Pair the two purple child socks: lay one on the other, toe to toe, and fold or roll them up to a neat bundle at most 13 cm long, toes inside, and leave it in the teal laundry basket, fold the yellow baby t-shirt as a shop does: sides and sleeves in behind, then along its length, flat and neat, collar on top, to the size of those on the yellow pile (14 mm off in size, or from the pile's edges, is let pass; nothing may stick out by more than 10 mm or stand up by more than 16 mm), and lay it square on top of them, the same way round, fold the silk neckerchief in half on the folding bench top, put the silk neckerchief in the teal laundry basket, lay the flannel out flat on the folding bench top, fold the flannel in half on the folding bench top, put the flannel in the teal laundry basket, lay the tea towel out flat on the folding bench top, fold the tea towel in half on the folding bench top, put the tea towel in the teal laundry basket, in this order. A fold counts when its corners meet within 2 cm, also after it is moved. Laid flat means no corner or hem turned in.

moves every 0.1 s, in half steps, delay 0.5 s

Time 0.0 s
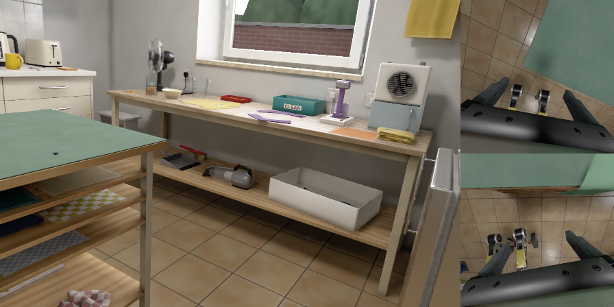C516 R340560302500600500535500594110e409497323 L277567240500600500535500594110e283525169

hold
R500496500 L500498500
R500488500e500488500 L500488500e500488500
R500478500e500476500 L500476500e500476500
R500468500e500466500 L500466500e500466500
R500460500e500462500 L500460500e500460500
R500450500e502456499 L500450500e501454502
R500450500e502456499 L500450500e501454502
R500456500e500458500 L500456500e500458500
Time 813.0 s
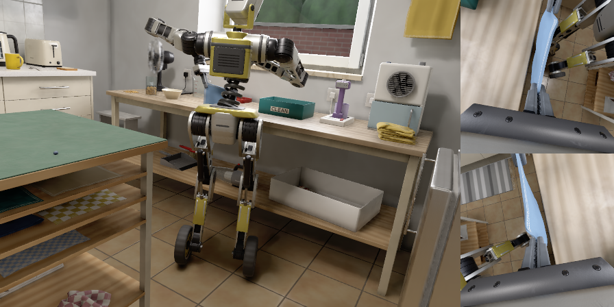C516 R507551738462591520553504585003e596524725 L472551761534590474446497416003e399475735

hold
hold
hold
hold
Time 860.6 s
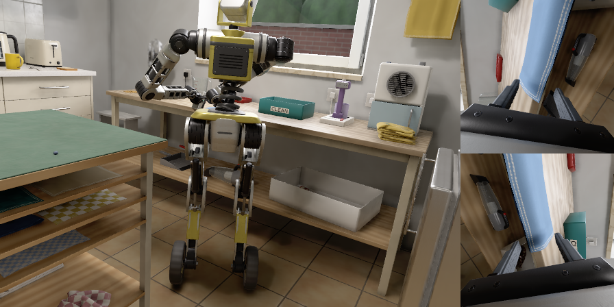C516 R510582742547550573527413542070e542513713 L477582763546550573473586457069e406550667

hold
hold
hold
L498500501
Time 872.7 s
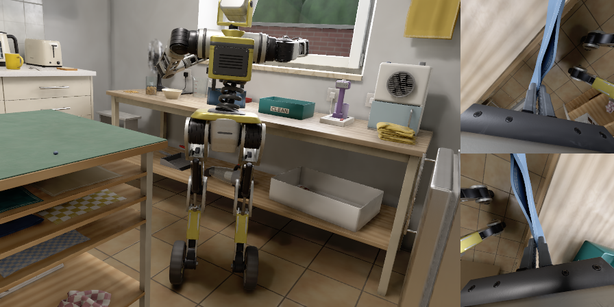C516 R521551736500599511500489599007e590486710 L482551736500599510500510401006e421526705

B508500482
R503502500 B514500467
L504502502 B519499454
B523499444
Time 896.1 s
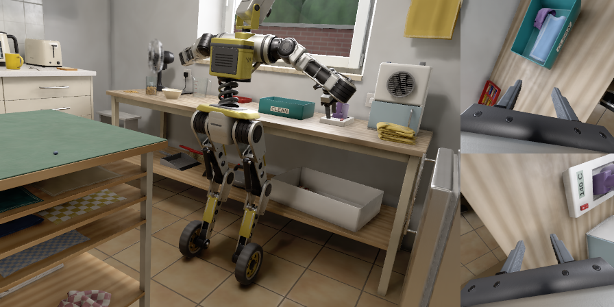C516 R638566684531591528561458567052e613526597 L532529776547580537475553419060e440511768

R502516409496526495500e409514470
R491518416498524494500e393532486
R480520420501524492500e372546504
R470524421502526490500e360544517
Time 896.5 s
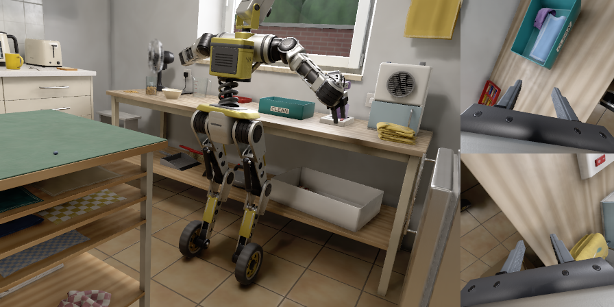C516 R642568662535592519572461557052e596529586 L532529776547580537475553419060e440511768

R462526422502524490500e347538536
R460528421504524489500e347524548
R459528424507524489500e357512561
R459530427507522489500e378494554
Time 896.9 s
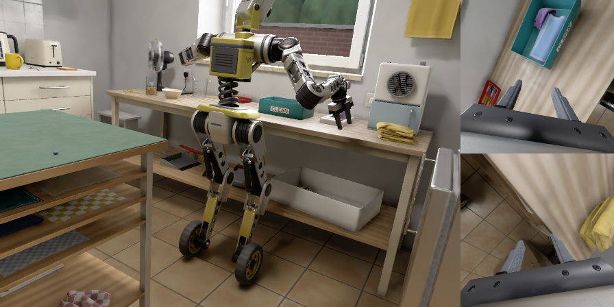C516 R640572643541590511580458543052e572535582 L532530776547580537475553419060e440511768

R463528435505520490500e405478539
R468522443504516492500e428472527
R476516460502512493500
R485510476502508496500
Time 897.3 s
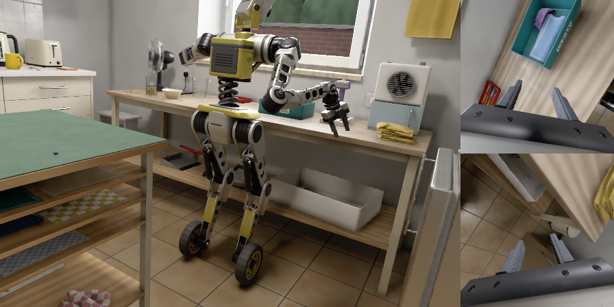C516 R631578624551586506583450525052e540540592 L532529776547580537475553419060e440511768

R494506490
R499502496
hold
hold
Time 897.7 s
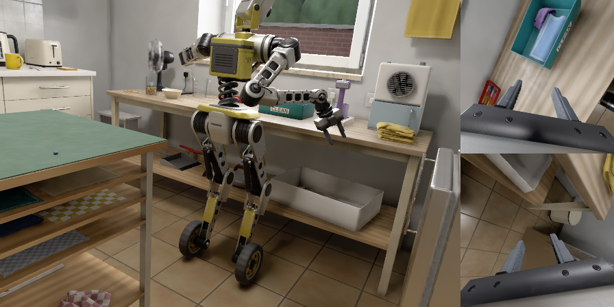C516 R625583614556583502582444515052e524535599 L532529776547580537475553419060e440511768

B499500501
B496500507
B491500520
B484499534
R498500501 B477499547
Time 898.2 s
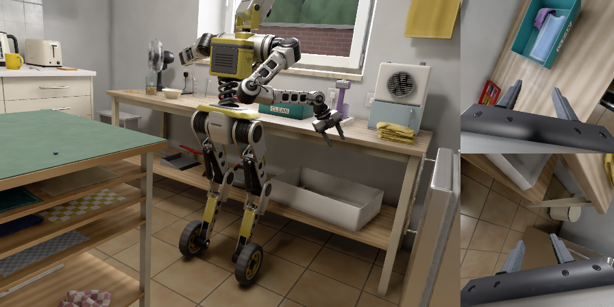C516 R624583613556583502582444514052e522534600 L532529776547580537475553419060e440511768

B471499558
L496500498 B468498566
R501500502 B466498572
R501500502 B464497574
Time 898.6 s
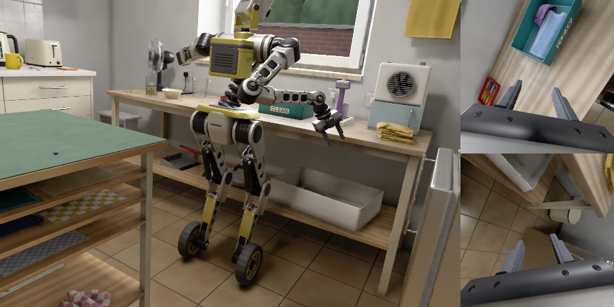C516 R625583616556583505581444518052e524535597 L524530774545580540479553418060e432511761

B464497574
B466498571
B470498565
B474499556
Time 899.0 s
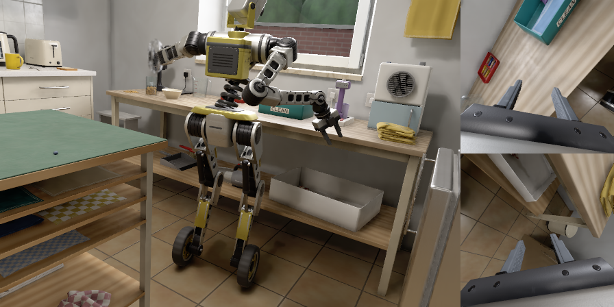C516 R626583627554583515576444533052e530535589 L496530762537580548496553415060e408511732

L501500502 B479499544
R502500499 L501500502 B484499531
B491500518
L503500503
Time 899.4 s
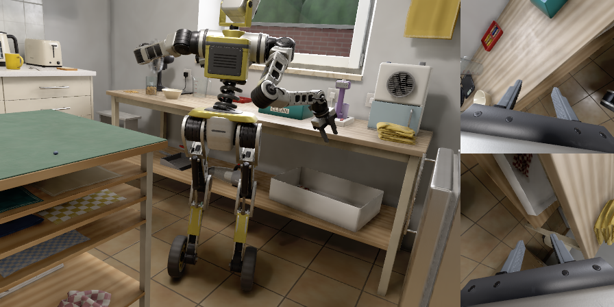C516 R624583639550583526567444549052e539535581 L468530743526580555514553416060e389511695

R500500500
hold
L502500499
hold
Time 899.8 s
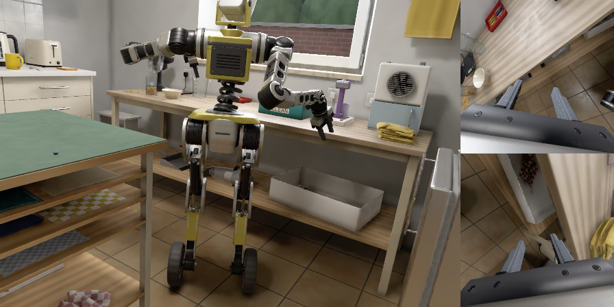C516 R622583644547583532562444555052e543535578 L457529732520580557522553418060e383511676

hold
hold
R500502500 L500502500
R500508500e500510500 L500508500e500508500
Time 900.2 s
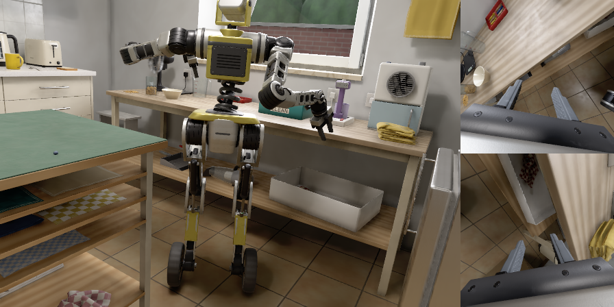C516 R622583644547583532562444555052e543535578 L457529732520580557522553418060e383511677

R500516500e500518500 L500516500e500518500
R500524500e500524500 L500524500e500524500
R500528500e500528500 L500530500e500530500
R500536500e500536500 L500536500e500536500
R500542500e500540500 L500540500e500540500
R500548500e498542501 L500546500e499542498
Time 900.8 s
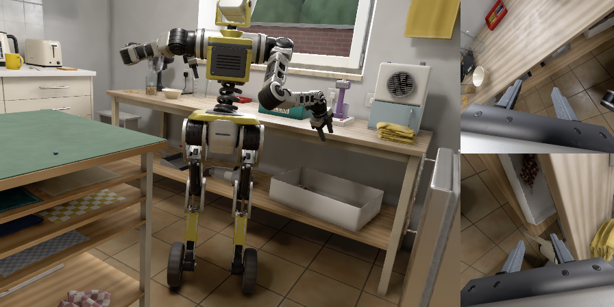C516 R622585644547583532562444555052e543537578 L457531732520580557522553418060e383513677

R500550500e498544501 L500550500e499544496
R500546500e498544501 L500548500e499544498
R500542500e500544500 L500544500e500544500
R500542500e500544500 L500544500e500544500
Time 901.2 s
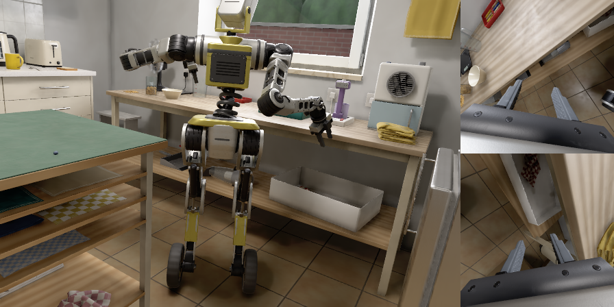C516 R622593644547583532562444555052e543544578 L457539732520580557522553418060e383520677

R500542500e500544500 L500542500e500544500
R500542500e500542500 L500542500e500542500
R500542500e500542500 L500542500e500542500
R500540500e502542499 L500540500e500542500
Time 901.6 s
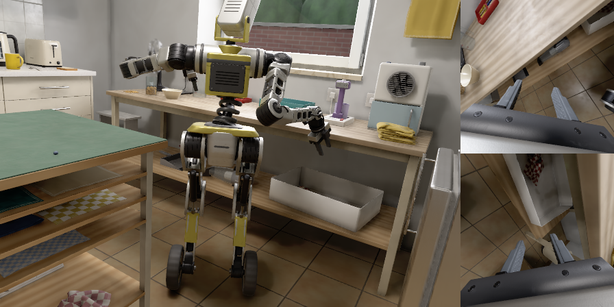C516 R622603644547583532562444555052e543553578 L457550732520580557522553418060e383530676

R500542500e502542499 L500542500e500542500
R500544500e500542500 L498544501e500544500
R500542500e500542500 L498542501e500544500
R500544500e500544500 L500542500e500542500
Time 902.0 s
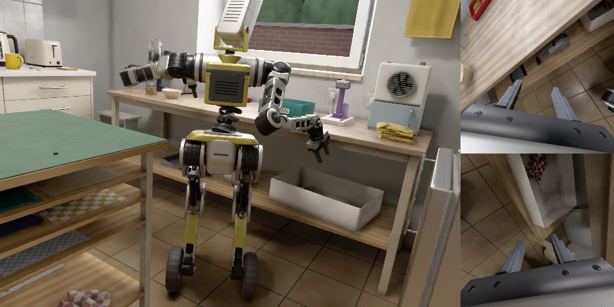C516 R622612644547583532562444555052e543563578 L457559732520580557522553418060e383539676

R500542500e500544500 L500542500e500542500
R501544502e500544500 L500544500e500544500
R500542500e500542500 L500542500e500542500
R500540500e500542500 L500540500e500542500
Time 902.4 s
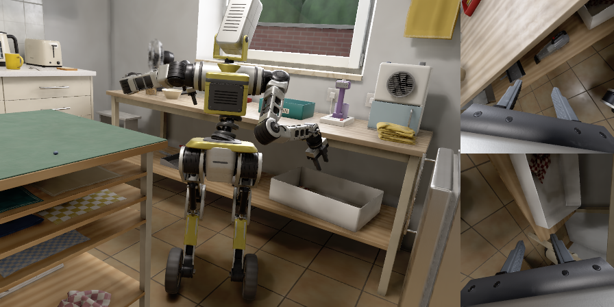C516 R622622644547583532562444555052e543572578 L457568733520580557522553418060e383549676

R500542500e500542500 L500542500e500542500
R500542500e500542500 L500544500e500542500
R500540500e500542500 L500542500e500542500
R500542500e500542500 L500540500e500542500
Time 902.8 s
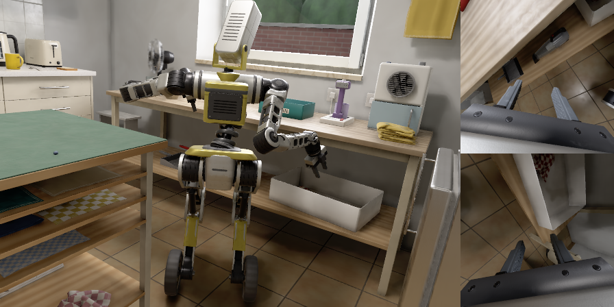C516 R622632644547583532562444555052e543581578 L457579732520580557522553418060e383558676

R500542500e500540500 L500540500e500542500
R500540500e500540500 L500540500e500540500
R500540500e500540500 L500540500e500540500
R500538500e500540500 L500538500e500540500
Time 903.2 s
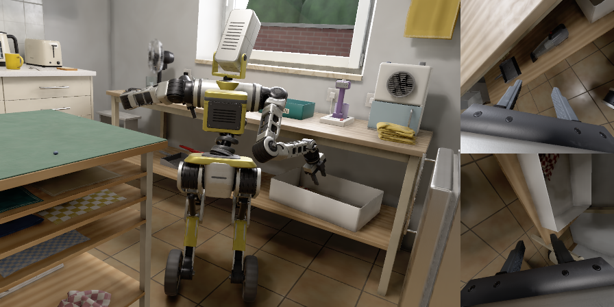C516 R622640644547583532562444555052e543590578 L457587733520580557522553418060e383567676

R500540500e500540500 L500540500e500540500
R500540500e500540500 L500542500e500540500
R498540501e500540500 L500540500e500540500
R500538500e500540500 L500538500e500538500
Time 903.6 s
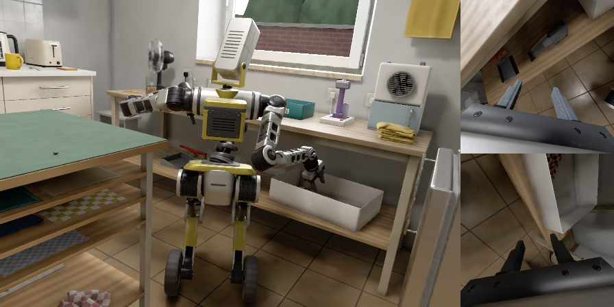C516 R622649644547583532562444555052e543599578 L457595732520580557522553418060e383576676

R500540500e500540500 L500540500e500540500
R500542500e500540500 L500540500e500540500
R500540500e500540500 L500540500e500540500
R500538500e502540499 L500538500e500540500
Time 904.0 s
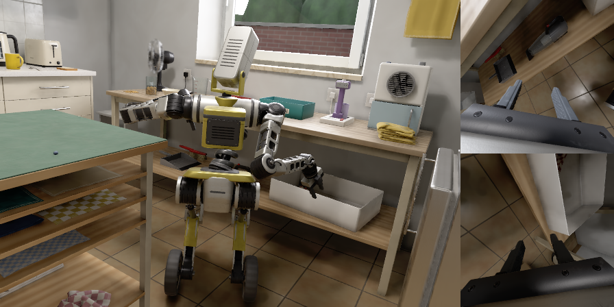C516 R622657644547583532562444555052e543608579 L457604732520580557522553418060e383585676

R500540500e500540500 L500540500e500542500
R500540500e500540500 L500540500e500540500
R500536500e502540499 L500538500e500538500
R500530500e502538496 L500530500e501536504
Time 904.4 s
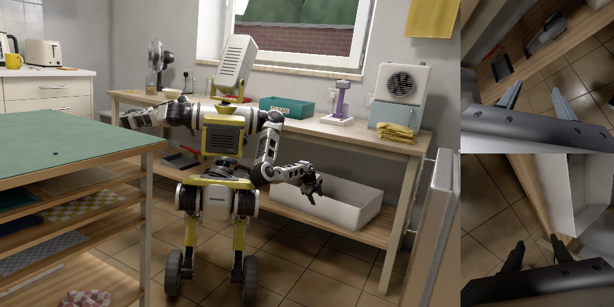C516 R622666644547583532562444555052e543617579 L457613732520580557522553418060e383593676

R500522500e503530497 L500522500e501528504
R500516500e502518499 L500514500e501518502
Re500508500 L500508500
hold
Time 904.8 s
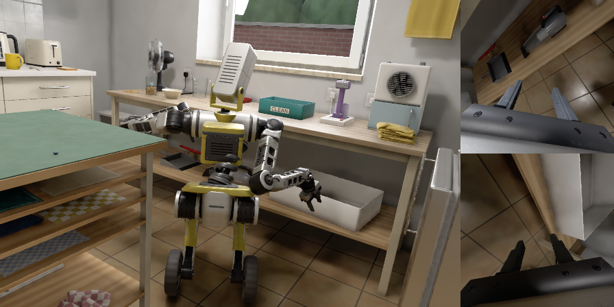C516 R622674644547583532562444555052e543625578 L457621732520580557522553418060e383602676

hold
hold
R503492516506496498500
R507478533509492495500
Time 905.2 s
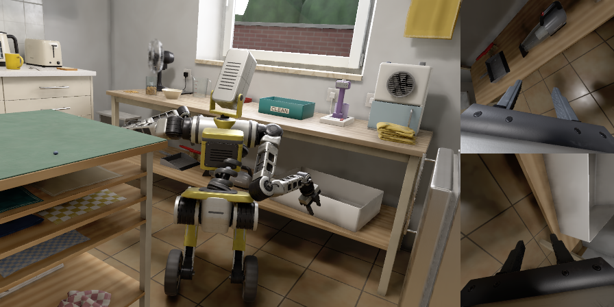C516 R622678644547583532562444555052e543630578 L457624732520580557522553418060e383606677

R511468551512490492500
R516464562516488491500
R518462571518488490500
R522464576516488491500e543534523
R526468577515490493500e553536528
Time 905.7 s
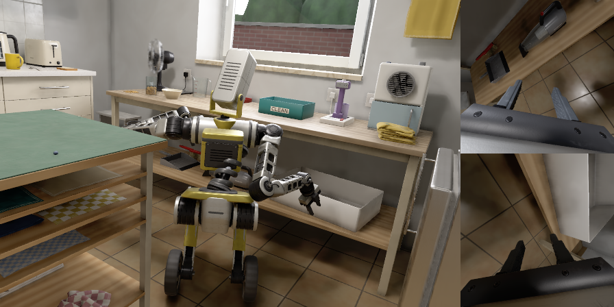C516 R623676647547581536559441555052e545630578 L457625732520580557522553418060e383606677

R529476575512494492500e561530529
R529486575509496492500e566526531
R531494573506498495500
R537496574506500498500
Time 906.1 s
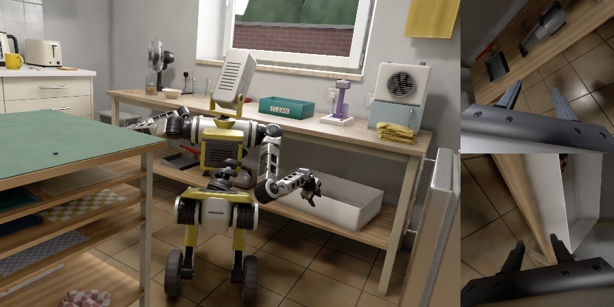C516 R626669660549573547551432553052e553635581 L457625732520580557522553418060e383606677

R539496574506500498500
R538498573505500496500
R535500570
R532502565
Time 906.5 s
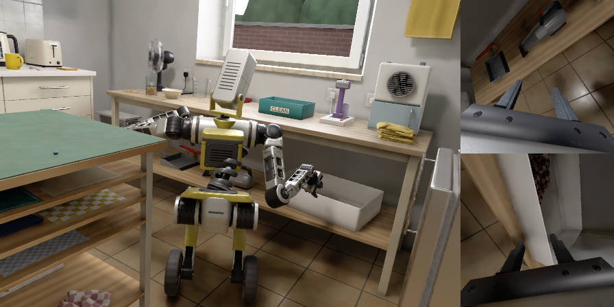C516 R633664676550567555545426549052e567642589 L457625732520580557522553418060e383606677

R529504559501500502500e536516561
R527510553498502504500
R523518552498504507500
R522524547495506510500
